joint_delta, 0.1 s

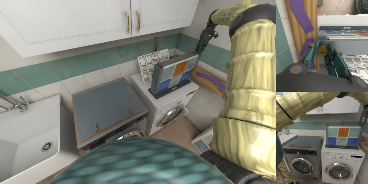R joints 122 29 -6 38 -10 -80 149, 900 -697 1220, 0 0 -100, -8 100 0, 28. Torso joints 741. Base. Head -8 48. Camera 129 -12 1588, 66 -9 -75, -14 -99 0

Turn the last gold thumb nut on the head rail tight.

R502505512501487498418513 B500500500 E500500
